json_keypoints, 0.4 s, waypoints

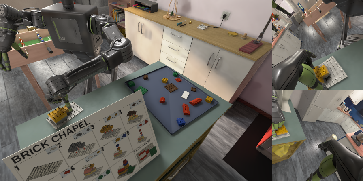R 379 -130 226, 0 0 -100, 100 0 0, 96, tips 15 -12 123, 21 106 124, 4 106 125, -13 107 122, -28 104 102. L 465 132 73, 0 0 -100, 46 89 0, 71, tips 15 12 123, 16 -105 124, 6 -43 78, -10 -40 66, -22 -39 59. Base. Camera 859 588 626, -71 -16 -69, -22 98 1
{"right": {"points": [379.6, -130.4, 346.4, 321.1, -130.3, 226.7, 437.1, -130.3, 226.2], "thumb": [14.9, -12.0, 123.1], "index": [21.1, 105.6, 124.2], "middle": [3.9, 106.3, 125.3], "ring": [-12.5, 106.7, 121.6], "little": [-28.2, 104.4, 102.2]}, "left": {"points": [464.8, 132.2, 193.1, 486.2, 172.4, 73.0, 443.8, 91.4, 73.1], "thumb": [15.0, 12.1, 123.0], "index": [16.1, -105.4, 123.9], "middle": [5.7, -43.1, 77.6], "ring": [-9.7, -40.4, 65.8], "little": [-21.6, -39.1, 59.3]}, "base": [0.0, 0.0, 0.000]}

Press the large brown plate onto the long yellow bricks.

{"right": {"points": [379.8, -130.7, 346.2, 321.4, -130.7, 226.4, 437.4, -130.8, 226.1]}, "left": {"points": [446.0, 161.5, 194.4, 459.5, 192.7, 74.4, 432.4, 130.1, 74.5], "thumb": [15.1, -4.7, 122.4], "index": [15.2, -89.1, 124.4], "middle": [6.3, -42.7, 74.8], "ring": [-9.7, -40.1, 65.9], "little": [-21.6, -39.2, 59.4]}}
